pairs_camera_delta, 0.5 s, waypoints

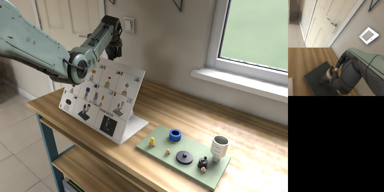R -171 -177 1121, -3 85 53, -1 -53 85, 8, tips 24 36 128, 24 74 131, 8 54 84, -13 50 75. Camera 565, 2 -87 -49

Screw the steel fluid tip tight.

position x=-2 y=-1 z=+0 rotation rx=+0.4 ry=+0.2 rz=-0.3 grip=-4 thumb thumb_x=-15 thumb_y=+3 thumb_z=+0 index index_x=+13 index_y=-4 index_z=+0 middle middle_x=+0 middle_y=+0 middle_z=-1 ring ring_x=+0 ring_y=+0 ring_z=+0
